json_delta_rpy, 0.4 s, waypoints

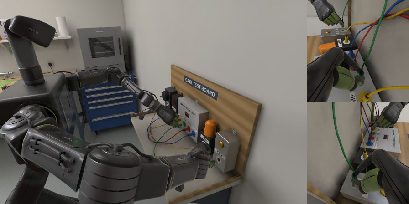R 613 -272 69, 76 0 -64, -1 100 0, 2, tips 15 34 124, 16 58 126, 6 45 62, -10 43 56, -22 41 51. L 615 25 70, 76 0 -65, 1 100 0, 2, tips 16 -35 125, 16 -58 126, 6 -45 62, -10 -43 56, -22 -42 51. Base. Camera 250 -684 585, 28 86 -42, 94 -33 -4

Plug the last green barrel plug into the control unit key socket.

{"right": {"position": {"x": 5.5, "y": 0.7, "z": 0.9}, "rotation": {"roll": 0.0, "pitch": 0.0, "yaw": 0.2}, "grip": 0.00, "thumb": {"thumb_x": 1.7, "thumb_y": 11.9, "thumb_z": -3.5}, "index": {"index_x": 1.5, "index_y": -11.4, "index_z": -4.2}, "middle": {"middle_x": 0.0, "middle_y": 0.1, "middle_z": 0.0}, "ring": {"ring_x": -0.9, "ring_y": -0.3, "ring_z": 0.3}, "little": {"little_x": 0.5, "little_y": -0.4, "little_z": 0.7}}, "left": {"position": {"x": 3.9, "y": -0.9, "z": 0.7}, "rotation": {"roll": 0.3, "pitch": -0.7, "yaw": -2.7}, "grip": 0.00, "thumb": {"thumb_x": 0.7, "thumb_y": -14.2, "thumb_z": -4.3}, "index": {"index_x": 2.0, "index_y": 14.3, "index_z": -5.1}, "middle": {"middle_x": 0.0, "middle_y": 0.0, "middle_z": -0.2}, "ring": {"ring_x": -0.1, "ring_y": -0.3, "ring_z": -0.2}, "little": {"little_x": 0.4, "little_y": 0.0, "little_z": 0.0}}, "base": {"forward": -0.1, "left": 0.0, "turn_left": 0.0}}
